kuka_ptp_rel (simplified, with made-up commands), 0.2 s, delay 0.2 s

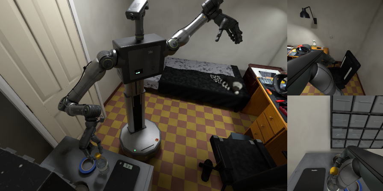R joints -2 51 134 17 -91 100, 517 -490 221, 46 22 -86, 44 -90 1, 13, tips 19 35 147, 18 77 149, 8 53 74, -12 51 66, -26 50 60. L joints 48 119 136 -84 85 -52, 429 417 686, 56 -32 -76, -47 -88 3, 114, tips 18 13 147, 25 -124 148, 5 -124 149, -15 -125 145, -33 -123 122. Torso joints 929. Camera 933 -401 946, -68 33 -65, 44 90 0

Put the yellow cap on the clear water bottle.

R: PTP_REL {A1 1.23, A2 -2.99, A3 -0.06, A4 -4.27, A5 -3.62, A6 -0.09}
R: GRIP(0.0)
L: PTP_REL {A1 -0.10, A2 0.25, A3 0.02, A4 0.09, A5 -0.25, A6 0.01}
